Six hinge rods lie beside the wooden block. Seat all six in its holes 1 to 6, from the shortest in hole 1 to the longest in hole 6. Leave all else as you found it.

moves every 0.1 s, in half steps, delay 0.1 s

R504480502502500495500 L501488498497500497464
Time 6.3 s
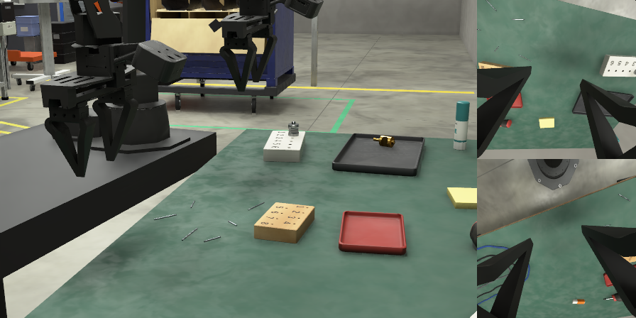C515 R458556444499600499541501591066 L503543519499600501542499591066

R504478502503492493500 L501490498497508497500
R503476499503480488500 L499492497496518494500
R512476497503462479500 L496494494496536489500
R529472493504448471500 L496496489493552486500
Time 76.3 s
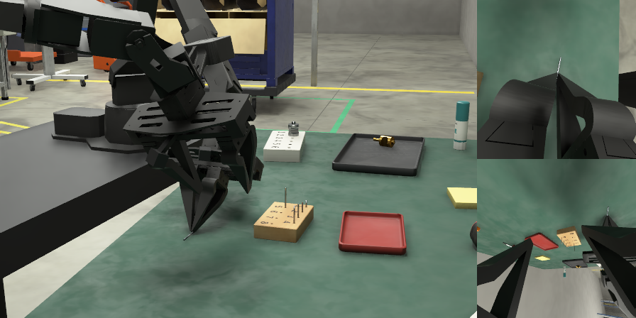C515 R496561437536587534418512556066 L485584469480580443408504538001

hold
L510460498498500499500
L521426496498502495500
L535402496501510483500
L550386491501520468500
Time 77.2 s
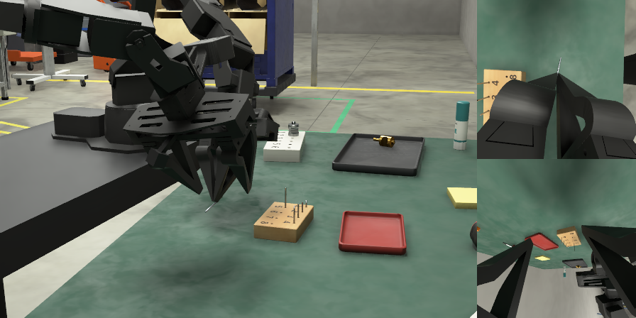C515 R496561437536587534418512556066 L494572471492590458420520556001

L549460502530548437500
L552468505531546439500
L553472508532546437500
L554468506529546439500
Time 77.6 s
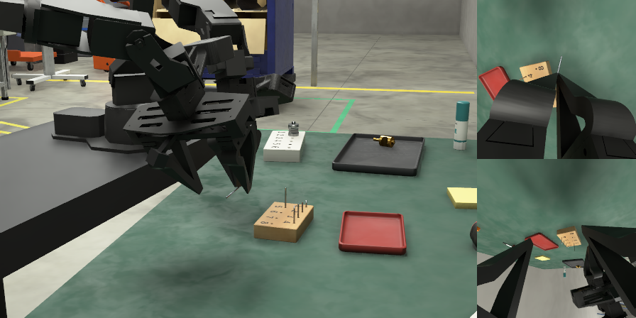C515 R496561437536587534418512556066 L502568473517595475449530581001

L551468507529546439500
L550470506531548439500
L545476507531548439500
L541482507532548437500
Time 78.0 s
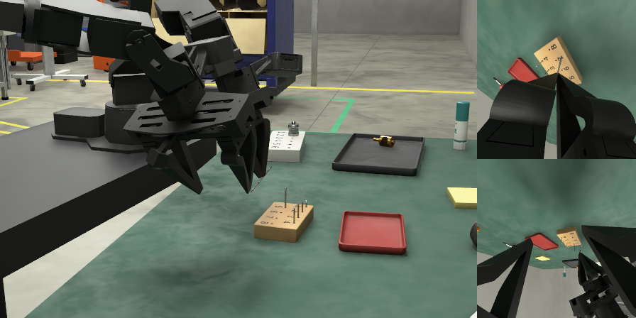C515 R496561437536587534418512556066 L509566475539590483478527594001

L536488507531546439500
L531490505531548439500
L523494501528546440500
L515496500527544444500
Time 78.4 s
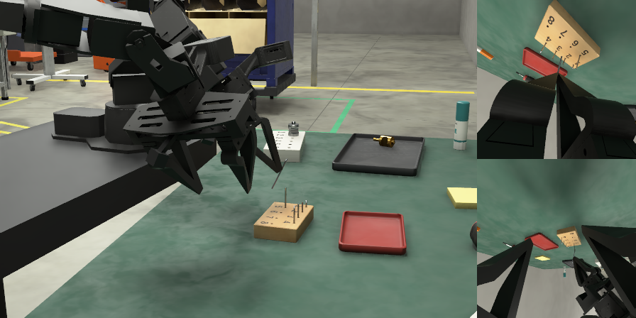C515 R496561437536587534418512556066 L514566477563576485508512599001

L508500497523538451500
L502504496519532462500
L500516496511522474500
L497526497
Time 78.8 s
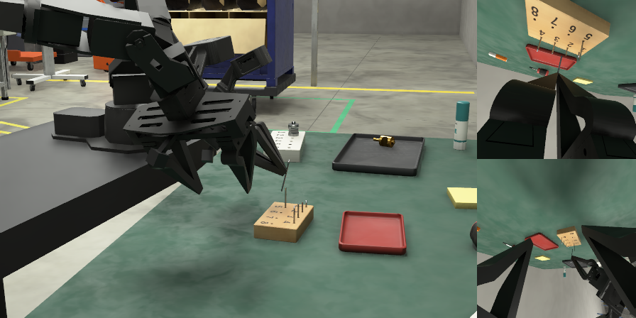C515 R496561437536587534418512556066 L515568477575563481526498596001

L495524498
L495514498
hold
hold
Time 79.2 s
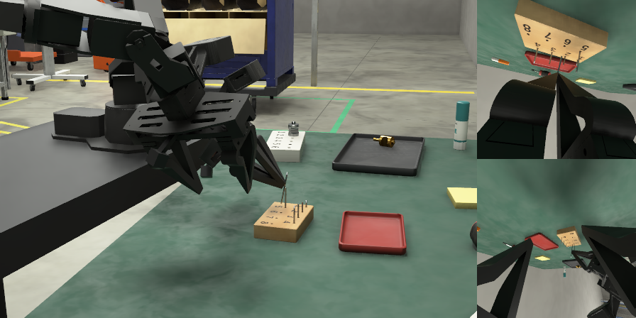C515 R496561437536587534418512556066 L514572477576561480528496596001

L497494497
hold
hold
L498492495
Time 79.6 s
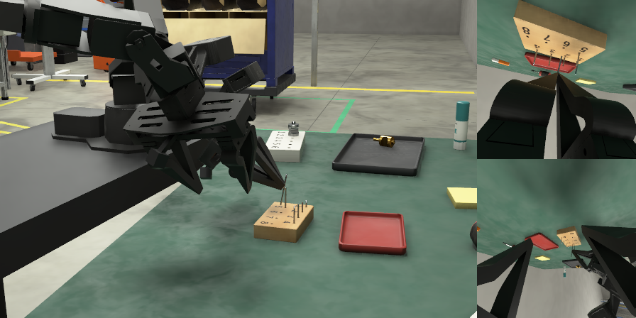C515 R496561437536587534418512556066 L514572477576561480528496596001

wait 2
L495462487496500489500
L493440482493500482500
L490446483492500474500
L492468488492500473500
L499494497494500478500
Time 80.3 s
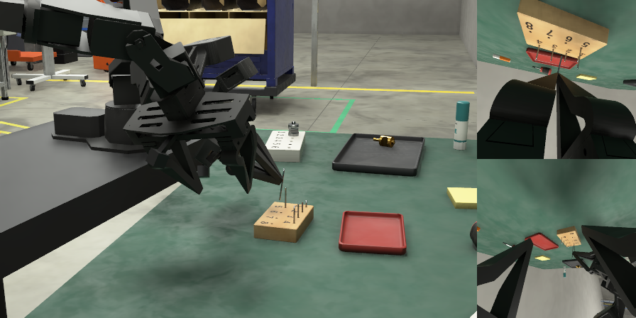C515 R496561437536587534418512556066 L513569476581555480527495596001

L503520508
L505522509
L505514504
hold
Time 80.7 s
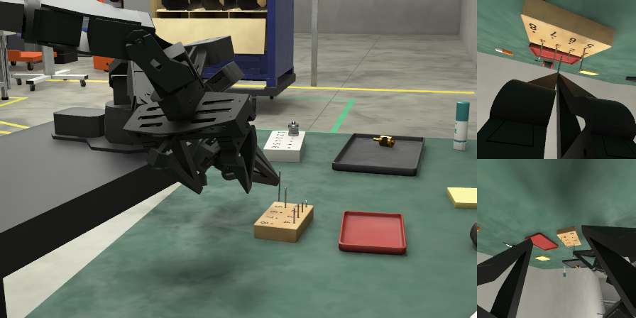C515 R496561437536587534418512556066 L513572477585549479527494596001

hold
hold
L504492500
hold
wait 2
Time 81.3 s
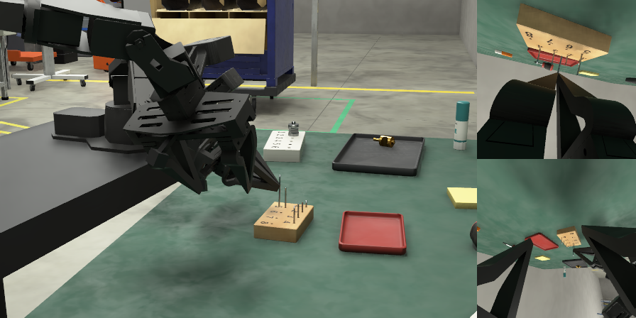C515 R496561437536587534418512556066 L513573477585549479527494596001

L506496501
L508500501
L508502501
L508502501
hold
L506496501
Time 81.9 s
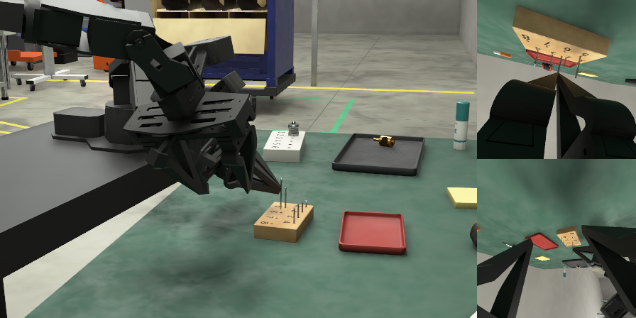C515 R496561437536587534418512556066 L514574478585549480527494596001

hold
hold
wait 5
L500496500
L498498499
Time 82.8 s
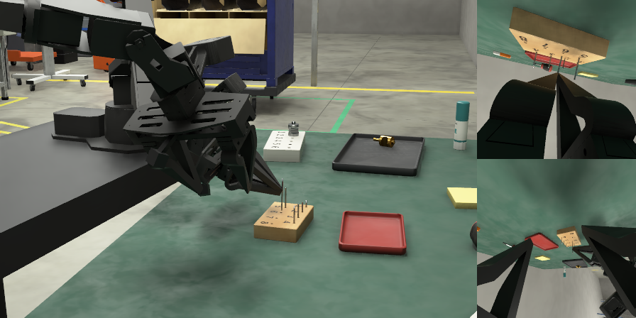C515 R496561437536587534418512556066 L514575478585549480527494596001

L498498499
L498498499
L499498497
L499498497
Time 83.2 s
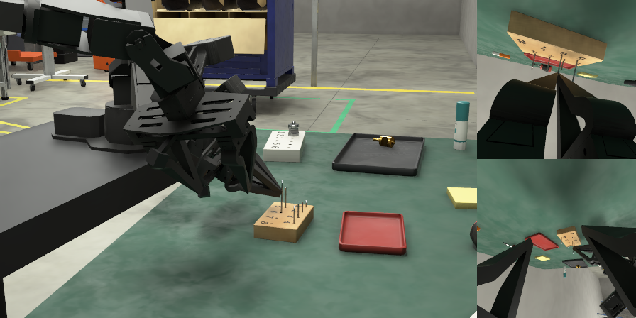C515 R496561437536587534418512556066 L514575479585549480527494596001

L497500497
L497502497
hold
hold
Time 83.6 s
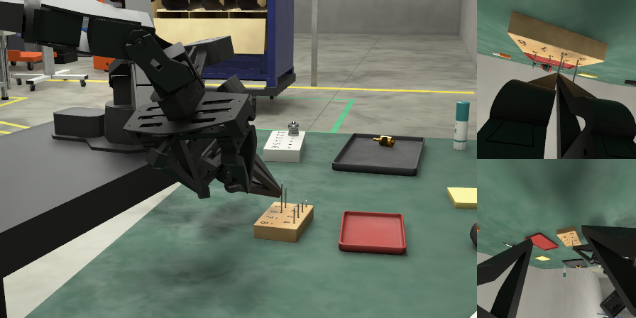C515 R496561437536587534418512556066 L514575478585548479527494596001

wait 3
L498498495
L498496490
L499496488
hold
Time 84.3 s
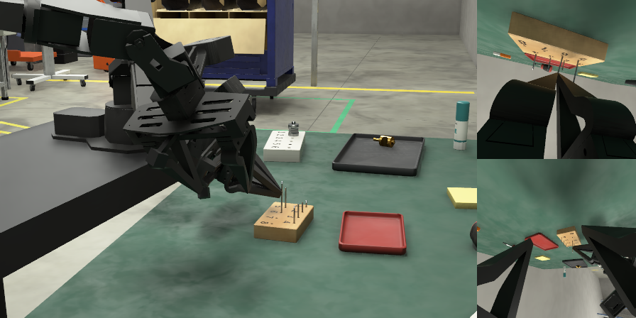C515 R496561437536587534418512556066 L514576478585549480527493596001

hold
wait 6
L501488487
L501490487
L501492487
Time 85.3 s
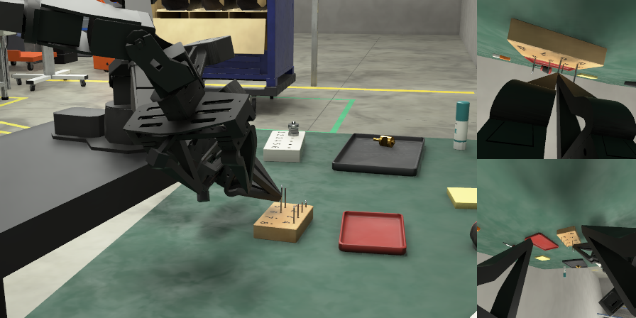C515 R496561437536587534418512556066 L514577478585549480527493596001

L501494487
hold
L500490489495502498514
L500488489
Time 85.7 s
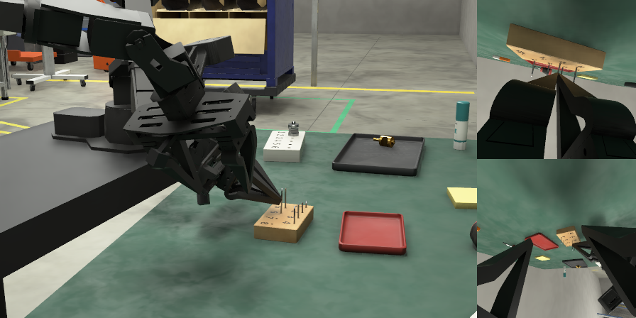C515 R496561437536587534418512556066 L514578478585549480527493596015

hold
hold
hold
hold
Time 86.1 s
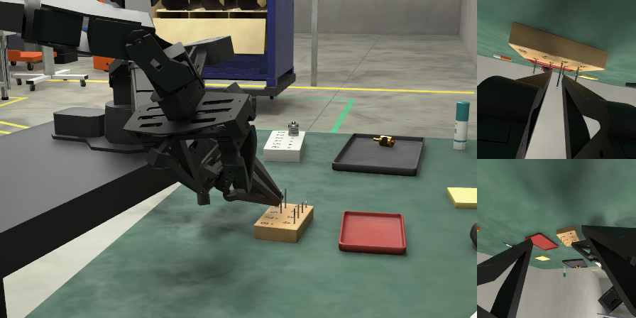C515 R496561437536587534418512556066 L514578477585548479527494596015

L497474497
L496454500
L485430504497500497500
L473402506495500498540
L460388507493500497540
L451392507492500499540
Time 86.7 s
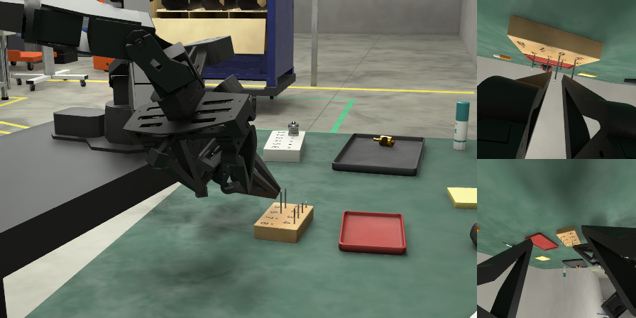C515 R496561437536587534418512556066 L512572479585549480527492596039

L448402508492500499513
L453412508
L460426507
L469438506
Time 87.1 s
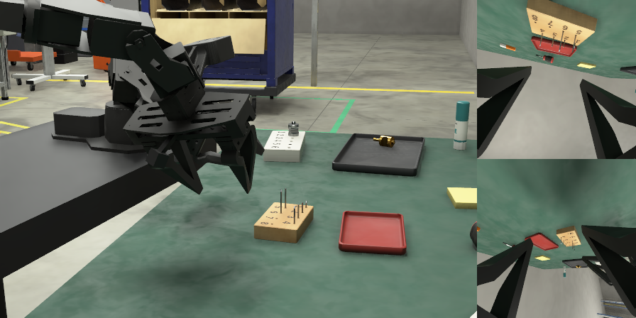C515 R496561437536587534418512556066 L504561480585549480527492596066

L481452505
hold
hold
hold
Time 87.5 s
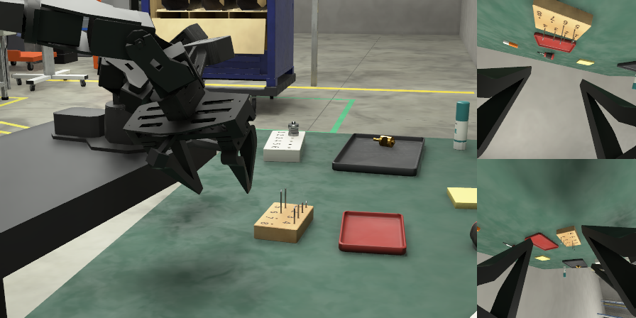C515 R496561437536587534418512556066 L501558481585549480527492596066

hold
hold
hold
hold
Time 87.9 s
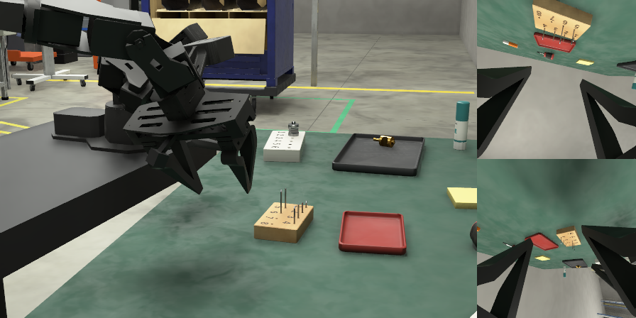C515 R496561437536587534418512556066 L501558481585549480527492596066

hold
hold
hold
hold
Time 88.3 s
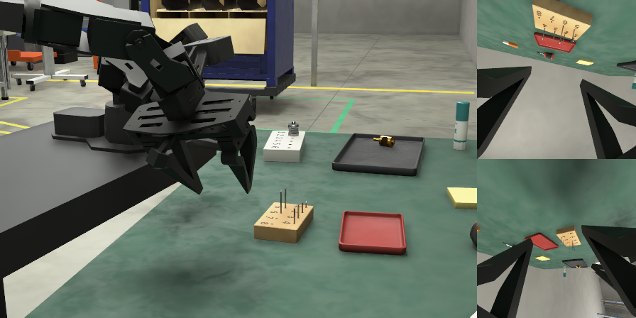C515 R496561437536587534418512556066 L501558481585549480527492596066

done
